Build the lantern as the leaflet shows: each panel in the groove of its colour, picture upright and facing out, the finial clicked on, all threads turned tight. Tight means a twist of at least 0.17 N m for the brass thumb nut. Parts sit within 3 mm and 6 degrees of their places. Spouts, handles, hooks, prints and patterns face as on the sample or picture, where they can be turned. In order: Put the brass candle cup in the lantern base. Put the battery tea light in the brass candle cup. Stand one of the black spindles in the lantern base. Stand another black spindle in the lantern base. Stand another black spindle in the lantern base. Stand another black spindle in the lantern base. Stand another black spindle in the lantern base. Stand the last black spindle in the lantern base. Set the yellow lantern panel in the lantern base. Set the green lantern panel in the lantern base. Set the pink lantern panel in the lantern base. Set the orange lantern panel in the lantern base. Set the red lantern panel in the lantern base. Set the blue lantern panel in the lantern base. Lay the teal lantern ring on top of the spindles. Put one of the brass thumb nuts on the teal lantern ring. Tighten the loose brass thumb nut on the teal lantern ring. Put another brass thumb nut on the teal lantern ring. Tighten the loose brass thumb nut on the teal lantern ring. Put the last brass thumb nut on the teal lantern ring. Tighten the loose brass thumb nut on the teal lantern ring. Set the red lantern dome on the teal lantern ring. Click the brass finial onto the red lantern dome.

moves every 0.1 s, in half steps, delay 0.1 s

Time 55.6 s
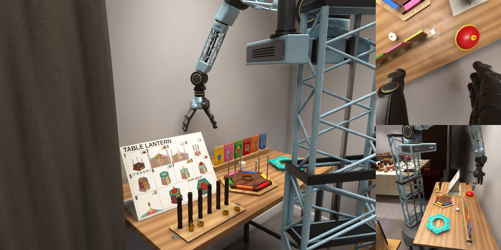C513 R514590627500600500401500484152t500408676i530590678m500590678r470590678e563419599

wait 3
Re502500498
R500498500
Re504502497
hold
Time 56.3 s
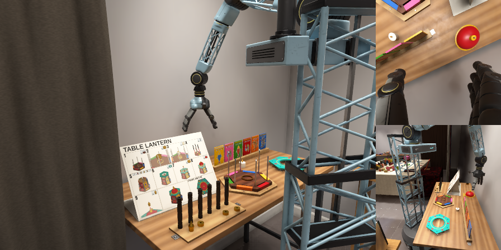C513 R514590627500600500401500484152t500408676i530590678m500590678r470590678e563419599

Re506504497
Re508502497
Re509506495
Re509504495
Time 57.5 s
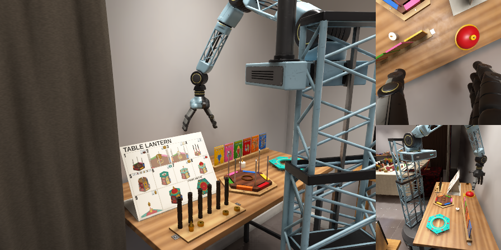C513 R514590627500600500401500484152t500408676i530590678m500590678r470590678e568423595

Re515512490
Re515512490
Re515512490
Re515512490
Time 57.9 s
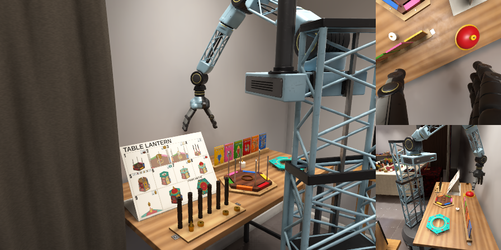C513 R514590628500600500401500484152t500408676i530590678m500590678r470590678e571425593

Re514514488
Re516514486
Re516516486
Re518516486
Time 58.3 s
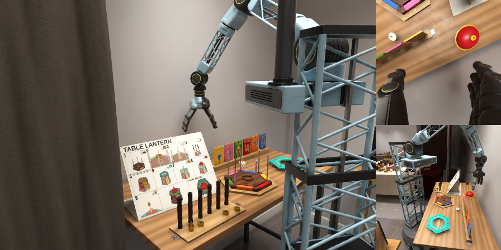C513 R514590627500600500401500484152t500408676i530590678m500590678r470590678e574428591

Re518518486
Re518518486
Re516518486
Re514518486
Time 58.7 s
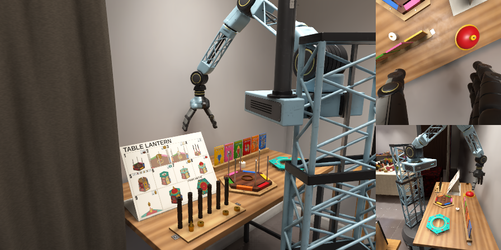C513 R514590627500600500401500484152t500408676i530590678m500590678r470590678e577431588

Re514518486
Re514518486
Re514518486
Re514520486
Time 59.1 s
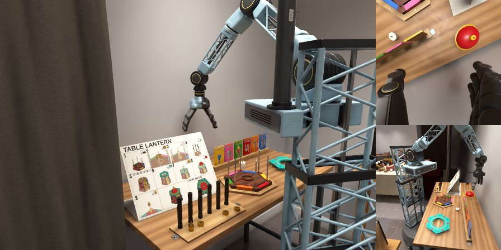C513 R514589628500600500401500484152t500408676i530590678m500590678r470590678e580435585

Re514520486
Re514520484
Re514522484
R502500500e514524484
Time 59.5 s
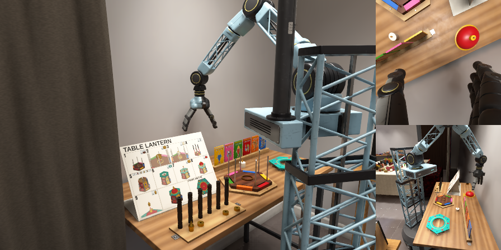C513 R514590627500600500401500484152t500408676i530590678m500590678r470590678e583439582

Re514524484
Re512522483
Re510520485
Re509518489
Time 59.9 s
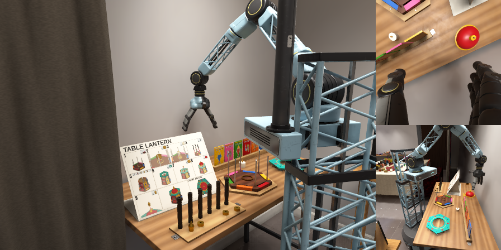C513 R514589627500600500401500484152t500408676i530590678m500590678r470590678e586443578

R500502500e507516491
Re507514491
Re505514493
Re505512493
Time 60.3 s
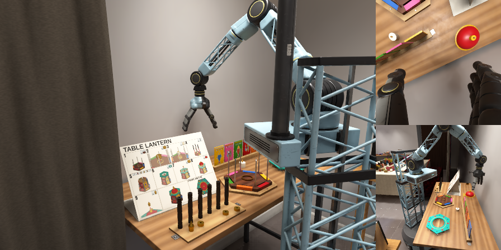C513 R514590627500600500401500484152t500408676i530590678m500590678r470590678e587446576

hold
Re502508496
hold
Re502508496
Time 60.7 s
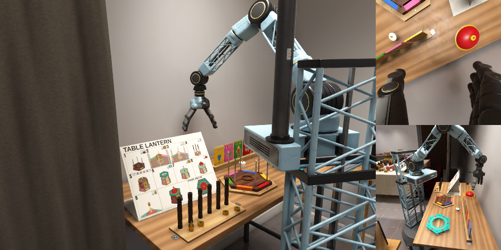C513 R514590627500600500401500484152t500408676i530590678m500590678r470590678e588448575

hold
hold
hold
hold
R500486500
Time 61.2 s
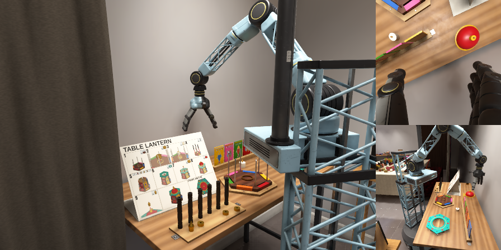C513 R514590627500600500401500484152t500408676i530590678m500590678r470590678e588449574

R500466500
R500440500
R502428498
R500420500
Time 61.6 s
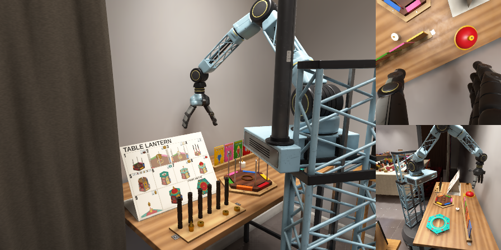C513 R514584627500600500401500484152t500408676i530590678m500590678r470590678e590446572

R502420500
R500418500
R500418500
R498418500
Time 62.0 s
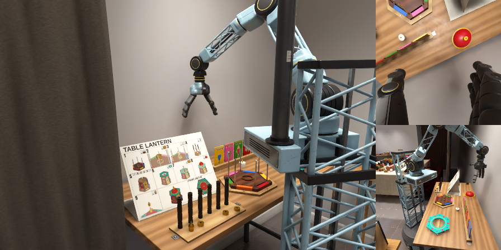C513 R515567627500600500401500484152t500408676i530590678m500590678r470590678e593440565

R500420500
R502420500
R502418500
R500418500
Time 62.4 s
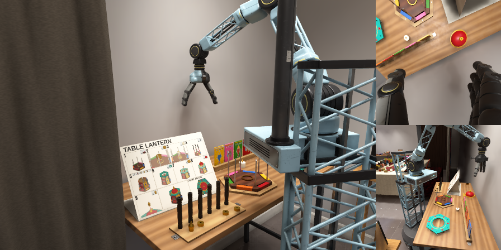C513 R514551627500600500401500484152t500408676i530590678m500590678r470590678e596435559

R500418500
R500420500
R500420500
R500418500
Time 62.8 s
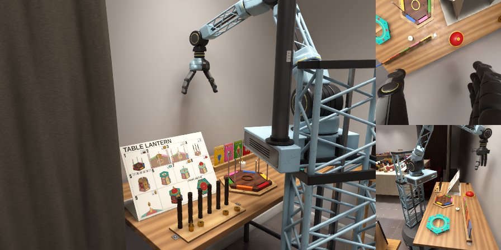C513 R514535627500600500401500484152t500408676i530590678m500590678r470590678e597432553

R500420500
R500420500
R500418500
R500418500
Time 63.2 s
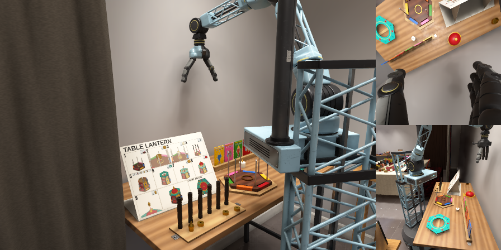C513 R514518627500600500401500484152t500408676i530590678m500590678r470590678e598429549

R500420498
R500420500
R500418500
R500418500
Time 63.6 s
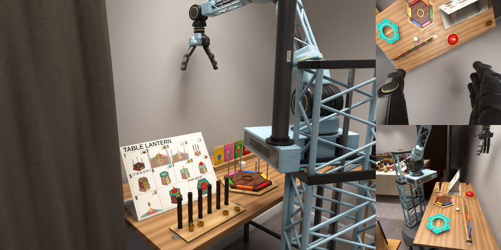C513 R514502627500600500401500484152t500408676i530590678m500590678r470590678e598428547

R502420500
R502420500
R502420500
R500418500
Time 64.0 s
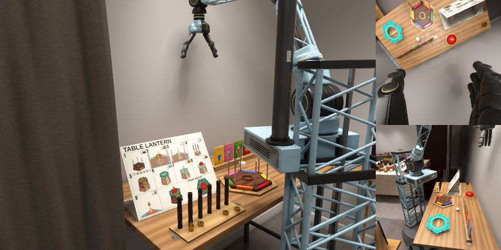C513 R514485627500600500401500484152t500408676i530590678m500590678r470590678e597428546

R500420500e488510517
R500420500
R502420502
R500420502
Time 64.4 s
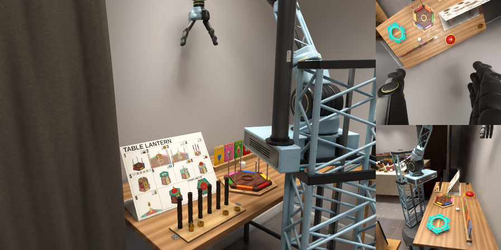C513 R514469627500600500401500484152t500408676i530590678m500590678r470590678e594430549

R498424500
R500444500
R500462500
R502474500
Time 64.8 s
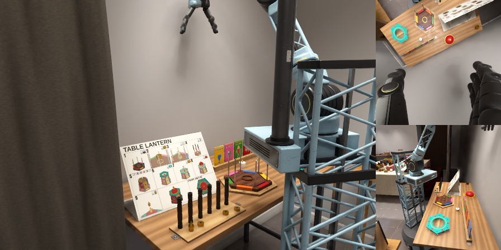C513 R514454627500600500401500484152t500408676i530590678m500590678r470590678e589433552

R500478500
R500478502e475510505
R500476502e465506493
R498480500e458502482
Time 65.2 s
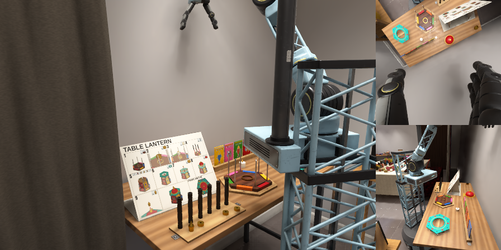C513 R515449628500600500401500484152t500408676i530590678m500590678r470590678e585435554

R498488498e463500477
R502492498e469498476
Re480498483
R502496500
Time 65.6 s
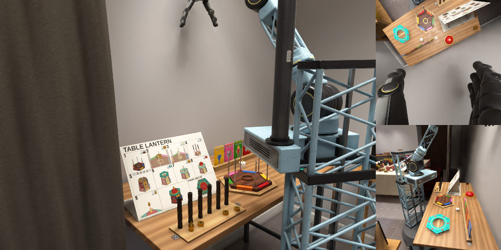C513 R514446627500600500401500484152t500408676i530590678m500590678r470590678e578435550

hold
hold
hold
hold
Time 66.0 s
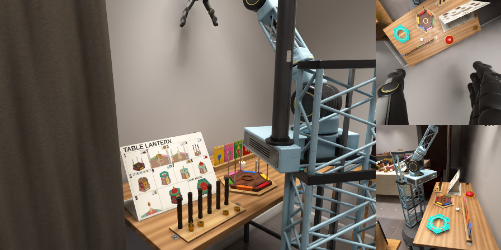C513 R514446627500600500401500484152t500408676i530590678m500590678r470590678e576435549

Ri500502499r500502499
Ri500510495r500510495
Ri500520490r500520490
Ri500523487r500523487
Ri500525484r500525484
Ri500516489r500516489
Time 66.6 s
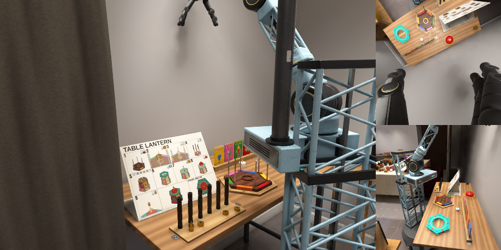C513 R514446627500600500401500484152t500407676i530607670m500590678r470607670e576435549

Ri500510491r500510491
Ri500504496r500504496
hold
R497502494t500503500m500497500
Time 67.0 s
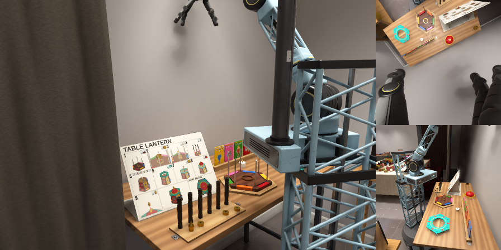C513 R514446627500600500401500484152t500407676i530623658m500590678r470623658e576435549

R488512482500498500500t500507500m500494500
R474524464500496500500t500509500m500491500
R459538444500494500500t500511500m500490500
R446548431500494500500t500510499m500489499
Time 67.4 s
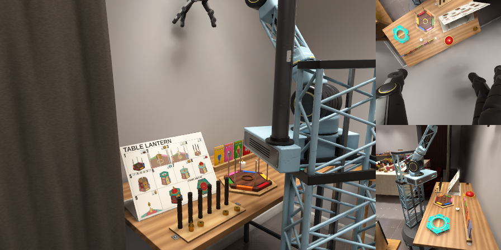C513 R512448624500600500402500483147t500414676i530625657m500584679r470625657e578433546

R440556420500492502500t500509499m500489499
R436558417502492502500t500507500m500490500
R436560417500492502500t500506500m500490500
R434558417500492500500t500506500m500489500
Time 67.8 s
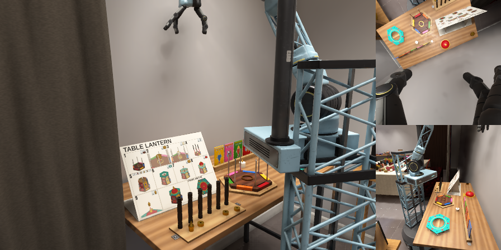C513 R501459609500600500402500478122t500424676i530625657m500570678r470625657e581427534

R434560419500492500500t500507500m500488500
R434560417500492502500t500508500m500488500
R434560419500492502500t500508500m500488500
R429560422500492502500t500509500m500488500
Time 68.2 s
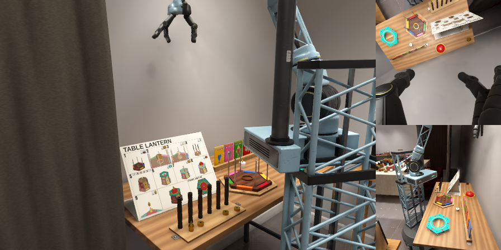C513 R487471592501600500404501473102t500431676i530625657m500557678r470625657e580424527

R425562428500492502500t500509500m500488500
R422562430500492502500t500509499m500495500
R422562433500492502500t500509500m500495500
R417562437498492500500t500509500
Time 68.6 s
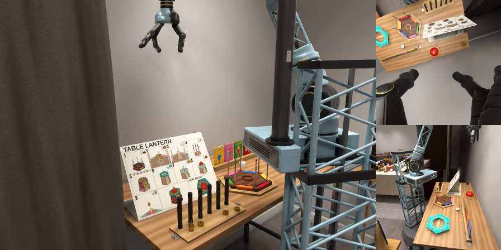C513 R473484577500600501405500468080t500441676i530625657m500544678r470625657e575425524

R413562440500492500500t500509500
R410562446500492502500t500511500
R410562448500492502500t500506499i500498502m500488498r500498502
R407560452500492502500t500501500i500500501m500499500r500500501
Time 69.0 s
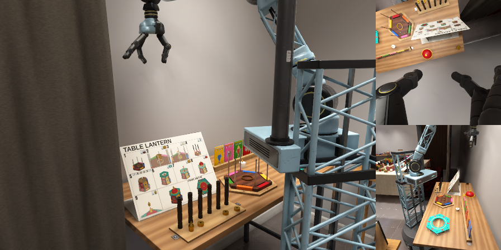C513 R456496565501600500407501462068t500451676i530625657m500542678r470625657e564430526

R405560456500492502500t500501500
R403562457500492502500t500503500
R404560459500492502500t500503500
R404562459500492502500i500501499r500501499
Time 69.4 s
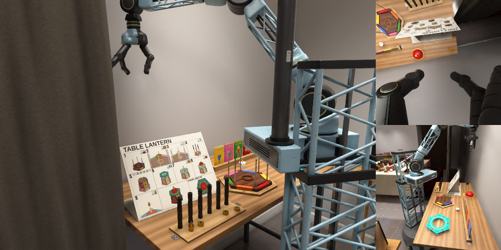C513 R437508556501600500410500457063t500454676i530624658m500540678r470624658e549439528

R406566460500494502500m500501500
R414574463500494502500i500502498r500502498
R423584468500494502500
R437596474502494502500
